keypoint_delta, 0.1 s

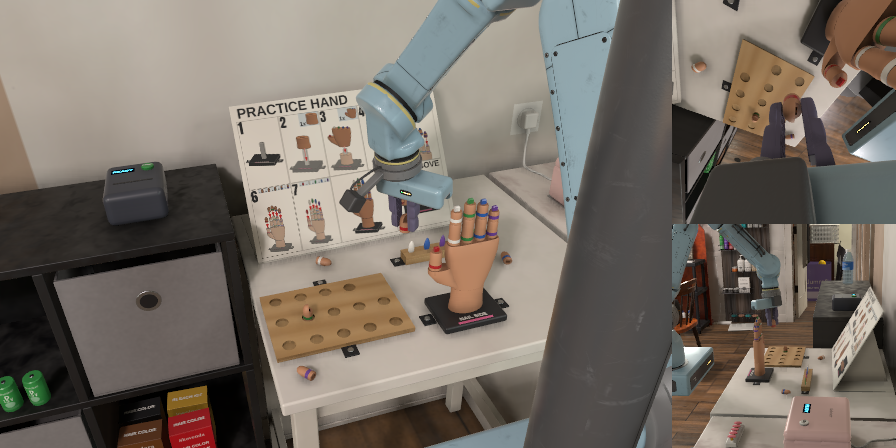R 85 432 735, 8 99 13, 81 1 -58, 16. Base. Camera 608, -2 51 86, 100 3 0

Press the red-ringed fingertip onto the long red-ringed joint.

R525501486523500497501500492 B500500500
